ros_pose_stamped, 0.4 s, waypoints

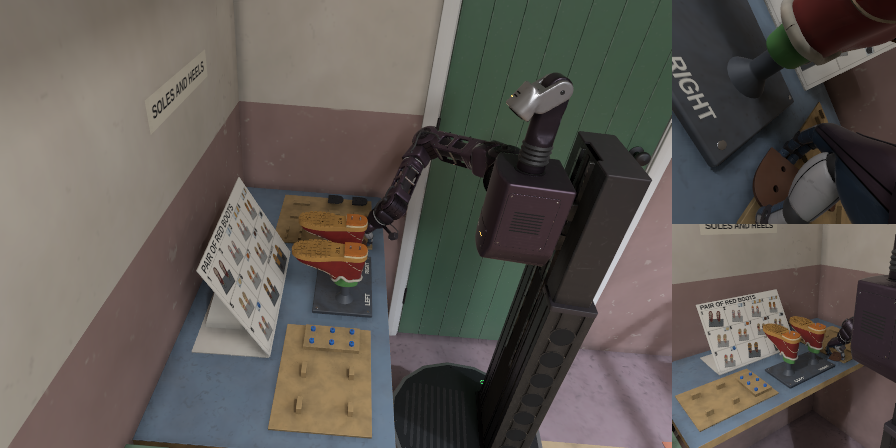R 447 -208 778, 4 -33 -94, 96 26 -5, 54, tips 12 6 105, 20 72 105, 5 73 105, -8 34 54, -18 33 49. Base. Camera 350 1012 1676, 12 -82 -56, -98 -18 6
pose: {position: {x: 0.4469, y: -0.2083, z: 0.7777}, orientation: {x: 0.596, y: 0.784, z: -0.123, w: 0.119}}
gripper: {position: 0.0541}
thumb: {thumb_x: 0.0125, thumb_y: 0.0059, thumb_z: 0.1045}
index: {index_x: 0.0197, index_y: 0.0724, index_z: 0.1053}
middle: {middle_x: 0.0049, middle_y: 0.0727, middle_z: 0.1051}
ring: {ring_x: -0.0082, ring_y: 0.0336, ring_z: 0.0543}
little: {little_x: -0.0176, little_y: 0.0332, little_z: 0.0488}
base: {forward: 0.0000, left: 0.0000, turn_left: 0.000}

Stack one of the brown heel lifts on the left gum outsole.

pose: {position: {x: 0.4472, y: -0.2089, z: 0.7805}, orientation: {x: 0.593, y: 0.787, z: -0.119, w: 0.119}}
gripper: {position: 0.0391}
thumb: {thumb_x: 0.0135, thumb_y: 0.0225, thumb_z: 0.1033}
index: {index_x: 0.0197, index_y: 0.0634, index_z: 0.1053}
middle: {middle_x: 0.0050, middle_y: 0.0651, middle_z: 0.1041}
ring: {ring_x: -0.0081, ring_y: 0.0336, ring_z: 0.0513}
little: {little_x: -0.0171, little_y: 0.0332, little_z: 0.0454}
base: {forward: -0.0001, left: -0.0006, turn_left: -0.001}
